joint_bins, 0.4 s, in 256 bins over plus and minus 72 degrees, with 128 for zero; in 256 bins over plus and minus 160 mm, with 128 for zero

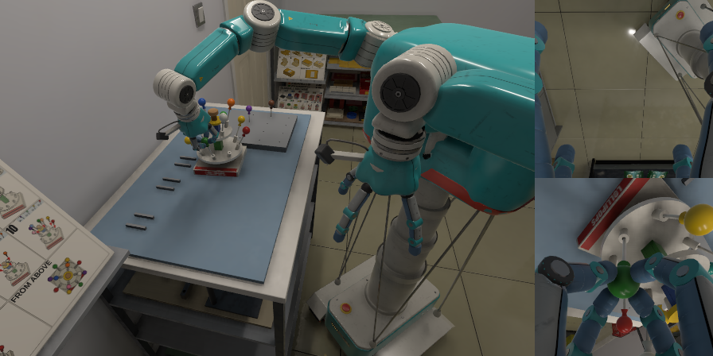R joints 97 51 -106 61 -74 97 -24, 527 -394 1020, -29 -32 -90, -61 -66 43, 17, tips 0 -16 121, 16 0 121, 0 14 120, -15 0 121. L joints 98 49 -69 100 -74 96 -16, 429 128 1125, 0 0 -100, 0 -100 0, 126, tips 0 73 123, 73 0 123, 0 -73 123, -73 0 123. Torso joints 479. Base. Camera 723 321 1473, -37 -67 -64, -86 51 -4

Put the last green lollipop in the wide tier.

125 130 127 132 127 124 130 5 128 128 128 128 128 128 129 128 129 128 128 128 128 128 128 128 128 128 128 255 128 128 128 128 128 128 128 128 128 128 128 128 128 128 128 128
